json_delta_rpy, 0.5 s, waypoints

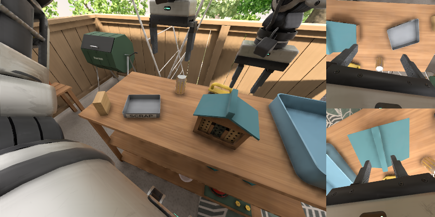R 500 -14 263, 0 0 -100, -5 100 0, 51. L 438 226 340, 0 0 -100, 0 100 0, 110. Base. Head 33 45. Camera 109 44 464, 59 38 -71, 54 -84 0

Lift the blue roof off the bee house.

{"right": {"position": {"x": -0.4, "y": 1.4, "z": -65.2}, "rotation": {"roll": 0.4, "pitch": -0.2, "yaw": 0.3}}, "left": {"position": {"x": -0.3, "y": -0.2, "z": 0.4}}, "base": {"forward": -0.2, "left": 0.0, "turn_left": 0.0}, "head": {"pan": -0.1, "tilt": -0.1}}
